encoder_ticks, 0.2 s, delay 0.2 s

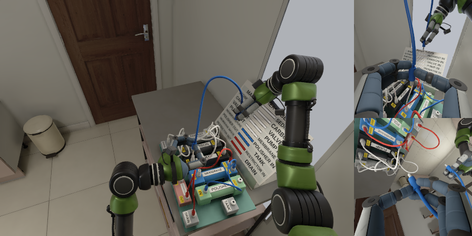R joints -8 69 68 14 -107 -130, 727 -9 1289, -18 61 -77, -88 26 41, 0, tips 0 -7 126, 12 14 132, -12 -2 126. L joints 8 13 132 76 -83 54, 595 104 1265, 89 -45 0, -45 -89 -4, 4, tips 0 10 125, 12 -10 130, -12 -12 131. Torso joints 628. Base. Camera 195 76 1757, 70 16 -70, 23 -97 1
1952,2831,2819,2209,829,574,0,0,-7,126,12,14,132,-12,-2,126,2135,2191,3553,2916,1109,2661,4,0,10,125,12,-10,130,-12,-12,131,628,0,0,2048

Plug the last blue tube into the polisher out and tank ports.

1987,2692,2923,2197,853,531,0,0,13,109,12,-11,116,-12,-10,119,2035,2099,3609,2892,1093,2643,0,0,-8,112,12,8,118,-12,7,119,627,0,0,2048
